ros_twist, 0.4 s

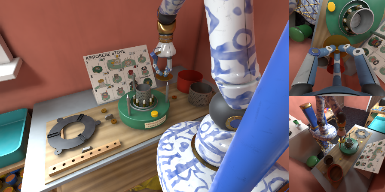R 430 -37 1032, 0 0 -100, 100 -9 0, 10, tips 0 -12 146, 11 7 146, -12 8 146. Base. Camera -107 336 1366, 73 -36 -58, -46 -89 -3

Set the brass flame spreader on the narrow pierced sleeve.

twist: {linear: {x: 0.103, y: 0.183, z: -0.040}, angular: {x: 0.00, y: 0.01, z: 0.32}}
gripper: {position: 0.000}
thumb: {thumb_x: 0.000, thumb_y: 0.000, thumb_z: 0.000}
index: {index_x: 0.000, index_y: 0.000, index_z: 0.000}
middle: {middle_x: 0.000, middle_y: 0.000, middle_z: 0.000}
cmd_vel: {linear: {x: 0.000, y: 0.000}, angular: {z: 0.000}}
